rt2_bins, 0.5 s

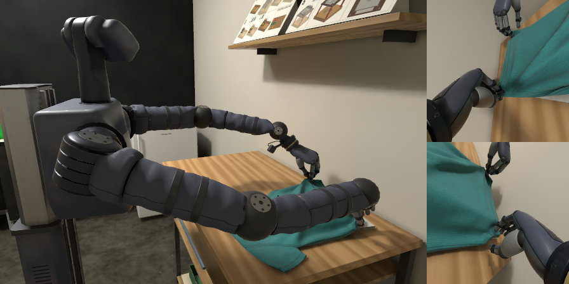R 786 -118 856, 39 11 -91, 44 85 29, 32, tips 15 23 125, 21 70 125, 4 70 125, -12 71 122, -28 72 109. L 774 148 885, 29 8 -95, -60 79 -12, 0, tips 14 -44 124, 22 -53 127, 3 -44 123, -13 -47 122, -28 -49 109. Base. Camera 204 -758 1300, 19 95 -26, 98 -20 -1

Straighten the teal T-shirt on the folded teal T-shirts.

0 116 125 153 130 137 127 171 128 128 128 128 128 128 128 128 128 128 128 128 128 128 128 128 128 128 128 128 128 255 128 128 128 128 128 128 128 128 128 128 128 128 128 128 128 128 128 128
